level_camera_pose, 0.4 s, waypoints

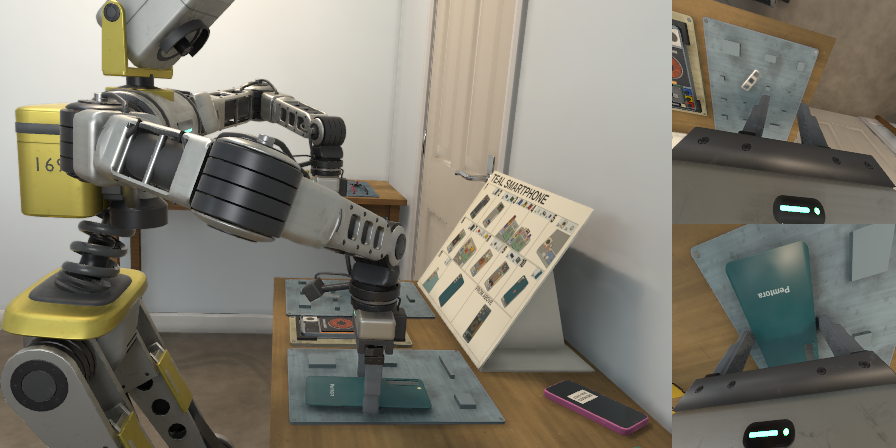R 66 406 780, 0 100 0, -4 0 100, 92. L -12 296 1244, 0 100 0, -10 0 100, 40. Base. Camera 423, 1 22 98, 100 -5 0
R517602445500600500496500600092 L497574561500600500490500600040 B500500500

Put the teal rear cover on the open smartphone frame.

R517601445500600500495500600087
